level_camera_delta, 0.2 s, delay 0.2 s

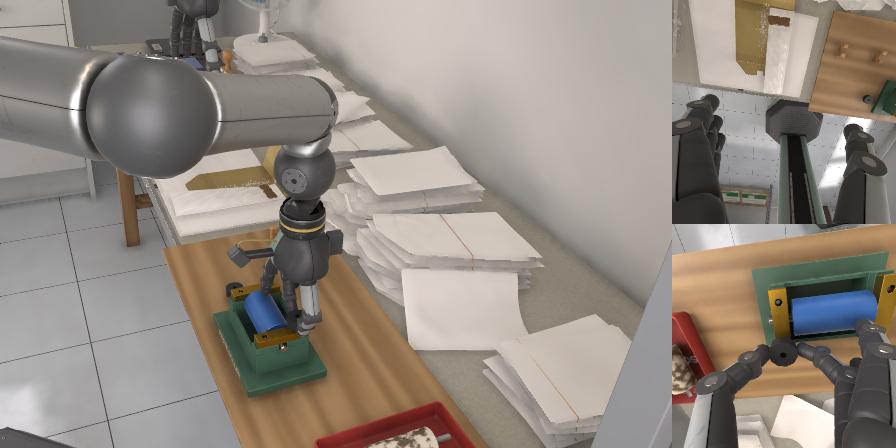R -14 617 739, 0 100 0, -38 0 93, 25, tips 0 -23 144, 23 79 145, 0 20 147, -23 81 144. L -217 406 1176, 0 100 0, 48 0 -88, 126, tips 0 76 145, 23 -74 147, 0 -74 147, -23 -74 147. Base. Camera 726, 3 53 85, 100 -6 0

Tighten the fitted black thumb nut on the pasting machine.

R500487500499500500519t500490500i500513493m500510500r500513492 L500500500 B500500500
